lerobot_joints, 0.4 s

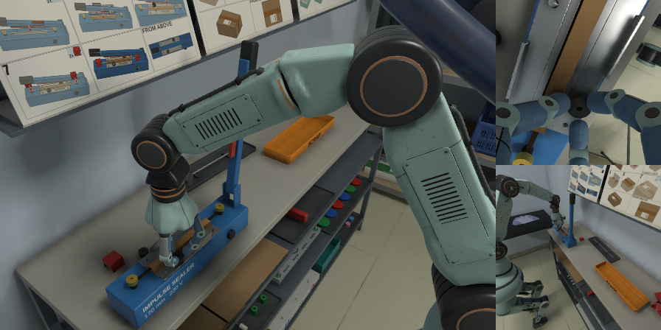R joints -20 16 95 -5 59 -153, 450 158 933, 0 0 -100, -99 10 0, 19, tips 0 -17 146, 16 8 146, -15 9 146. Torso joints 165. Base. Camera 51 494 1489, 47 -68 -57, -82 -58 1
{"j1.pos": -19.7, "j2.pos": 15.6, "j3.pos": 95.2, "j4.pos": -4.5, "j5.pos": 59.1, "j6.pos": -152.6, "grip.pos": 13, "thumb_x.pos": 0.0, "thumb_y.pos": -17.0, "thumb_z.pos": 146.2, "index_x.pos": 15.9, "index_y.pos": 8.4, "index_z.pos": 145.8, "middle_x.pos": -15.2, "middle_y.pos": 9.2, "middle_z.pos": 145.8, "t1.pos": 165.1, "forward.pos": 0.0, "left.pos": 0.0, "turn_left.pos": 0.0}

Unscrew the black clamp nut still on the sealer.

{"j1.pos": -19.5, "j2.pos": 15.6, "j3.pos": 95.2, "j4.pos": -4.2, "j5.pos": 59.1, "j6.pos": -100.4, "grip.pos": 20, "thumb_x.pos": 0.0, "thumb_y.pos": -22.6, "thumb_z.pos": 146.3, "index_x.pos": 18.9, "index_y.pos": 10.4, "index_z.pos": 146.8, "middle_x.pos": -18.9, "middle_y.pos": 11.1, "middle_z.pos": 146.8, "t1.pos": 165.2, "forward.pos": -0.1, "left.pos": 0.0, "turn_left.pos": 0.0}
